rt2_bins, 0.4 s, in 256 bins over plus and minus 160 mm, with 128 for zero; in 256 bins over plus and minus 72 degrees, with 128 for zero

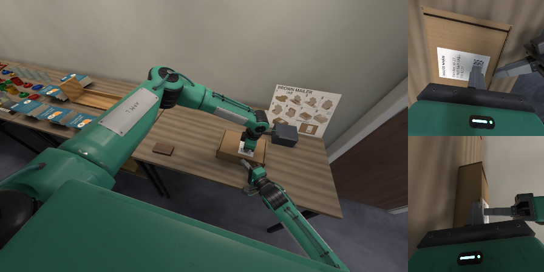R 533 -58 69, 75 62 -23, 18 15 97, 0. L 596 -63 89, 4 0 -100, -100 5 -4, 0. Base. Camera 128 21 711, 61 18 -77, 29 -96 0

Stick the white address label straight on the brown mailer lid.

0 128 128 128 128 128 128 255 123 128 128 128 128 128 255 128 128 128
